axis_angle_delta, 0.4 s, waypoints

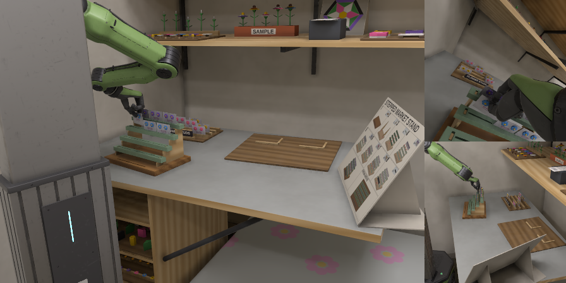R 258 -480 174, -1 -25 -97, 3 -97 25, 0, tips 22 46 122, 21 58 125, 6 34 78, -10 33 67. Base. Camera -1159 354 559, 72 -62 -30, -66 -75 -3

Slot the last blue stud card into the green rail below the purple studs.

position: 0.0 0.0 3.8; thumb: 0.1 0.2 -0.1; index: 0.0 -0.4 -0.1; middle: 0.0 0.0 0.0; ring: 0.0 0.0 0.0
base: 0.0 0.0 0.0
